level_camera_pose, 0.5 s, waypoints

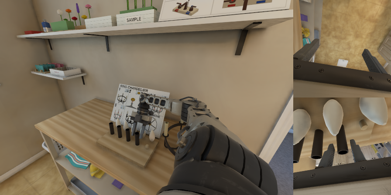R -54 457 512, -24 87 -44, 88 0 -47, 40. L -347 58 17, 0 100 0, -47 0 -88, 110. Base. Head -62 24. Camera 1385, 0 41 91, 100 0 0
R487614378476587456588500453040 L413514254500600500453500412110 B500500500 E500500

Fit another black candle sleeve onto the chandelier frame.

R487614378476587456588500453020
